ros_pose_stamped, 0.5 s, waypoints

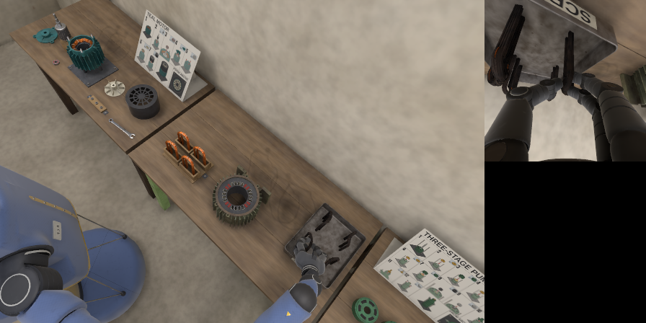R 984 -496 113, 54 46 -70, -65 76 0, 8, tips 0 -16 176, 15 15 177, -15 15 178. Base. Camera 515 -570 1360, 28 38 -88, 88 -46 8
pose: {position: {x: 0.9845, y: -0.4964, z: 0.1130}, orientation: {x: -0.318, y: 0.865, z: 0.134, w: 0.363}}
gripper: {position: 0.0077}
thumb: {thumb_x: 0.0000, thumb_y: -0.0156, thumb_z: 0.1759}
index: {index_x: 0.0152, index_y: 0.0146, index_z: 0.1774}
middle: {middle_x: -0.0152, middle_y: 0.0146, middle_z: 0.1779}
base: {forward: 0.0000, left: 0.0000, turn_left: 0.000}

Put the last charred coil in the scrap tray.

pose: {position: {x: 0.9841, y: -0.4963, z: 0.1117}, orientation: {x: -0.318, y: 0.866, z: 0.134, w: 0.363}}
gripper: {position: 0.0235}
thumb: {thumb_x: 0.0000, thumb_y: -0.0253, thumb_z: 0.1764}
index: {index_x: 0.0152, index_y: 0.0229, index_z: 0.1777}
middle: {middle_x: -0.0152, middle_y: 0.0229, middle_z: 0.1781}
base: {forward: -0.0001, left: 0.0001, turn_left: 0.000}
